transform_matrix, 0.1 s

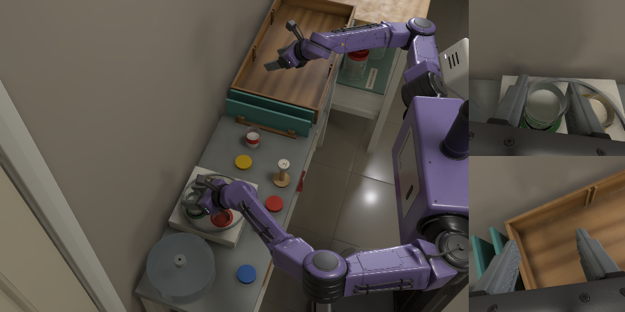R 487 -489 186, 63 -37 -68, -50 -86 0, 70. L 700 13 105, 72 -30 -62, -39 -92 0, 47. Camera 490 764 1395, 6 -57 -82, -100 -10 -1
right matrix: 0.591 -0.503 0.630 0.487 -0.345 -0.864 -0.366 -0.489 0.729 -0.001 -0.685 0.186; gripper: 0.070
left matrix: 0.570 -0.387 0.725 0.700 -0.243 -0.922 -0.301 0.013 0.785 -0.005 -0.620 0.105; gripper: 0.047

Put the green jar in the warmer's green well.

right matrix: 0.591 -0.504 0.630 0.487 -0.345 -0.864 -0.367 -0.489 0.729 -0.001 -0.684 0.186
left matrix: 0.570 -0.387 0.725 0.700 -0.243 -0.922 -0.301 0.013 0.785 -0.004 -0.620 0.105; gripper: 0.037
